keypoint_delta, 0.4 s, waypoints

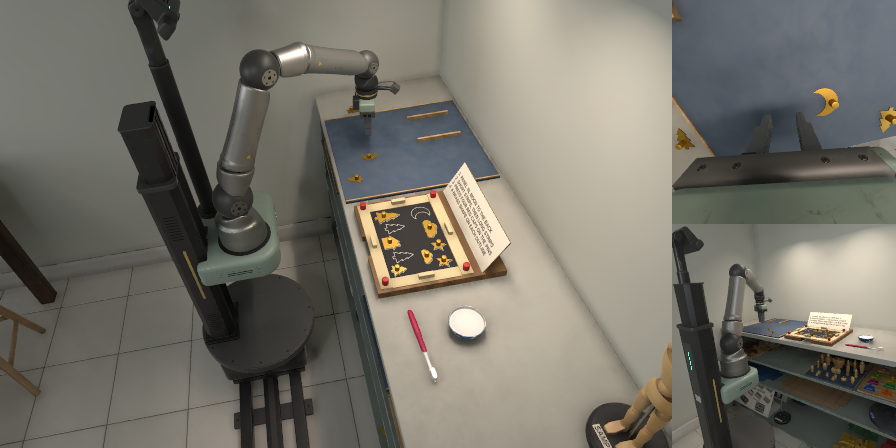R 30 941 1366, 0 100 0, -5 0 -100, 32. Base. Camera 1010, -6 71 70, 100 8 0

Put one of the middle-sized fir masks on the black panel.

R466501640504499500498500500 B500500500
